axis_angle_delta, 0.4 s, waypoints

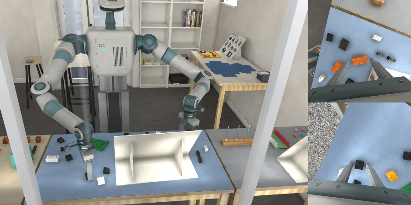R 700 -135 22, 0 0 -100, -95 -31 0, 52. L 508 424 51, 0 0 -100, 90 44 0, 84. Base. Camera 1714 17 934, -88 15 -45, 15 99 3

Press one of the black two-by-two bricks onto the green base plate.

right position: 0.0 -0.1 -0.4; rotation: -0.41 0.03 0.91 0.2
left position: 0.0 0.0 0.0
base: 0.0 0.0 0.0
